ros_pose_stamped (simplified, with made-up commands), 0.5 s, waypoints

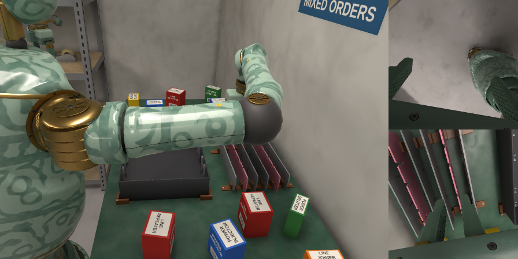R 572 -292 151, 0 0 -100, -73 68 0, 22. L 339 461 232, 0 0 -100, 0 -100 0, 110. Base. Camera -82 -654 558, 67 56 -49, 66 -75 5
right_pose: {position: {x: 0.5724, y: -0.2921, z: 0.1513}, orientation: {x: -0.399, y: 0.917, z: -0.001, w: 0.000}}
right_gripper: {position: 0.0216}
left_pose: {position: {x: 0.3389, y: 0.4606, z: 0.2317}, orientation: {x: -1.000, y: 0.000, z: 0.000, w: 0.000}}
left_gripper: {position: 0.1100}
base: {forward: 0.0000, left: 0.0000, turn_left: 0.000}

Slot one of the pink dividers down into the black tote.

right_pose: {position: {x: 0.5736, y: -0.2909, z: 0.0993}, orientation: {x: -0.410, y: 0.912, z: -0.001, w: 0.004}}
